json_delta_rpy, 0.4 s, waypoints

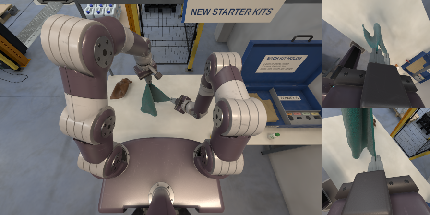R 427 -74 1131, 63 51 -59, 78 -47 42, 2. L 449 66 1295, 11 -3 -99, 54 -84 9, 3. Base. Head 0 62. Camera 7 -1 1829, 47 0 -88, 0 -100 0

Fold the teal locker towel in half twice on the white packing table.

{"right": {"position": {"x": -1.1, "y": -6.4, "z": 10.7}, "rotation": {"roll": -7.4, "pitch": -0.9, "yaw": -0.4}, "grip": 0.00}, "left": {"position": {"x": -2.6, "y": 6.0, "z": -1.3}, "rotation": {"roll": 2.0, "pitch": -1.1, "yaw": -15.6}, "grip": 0.00}, "base": {"forward": -0.1, "left": 0.1, "turn_left": 0.0}}
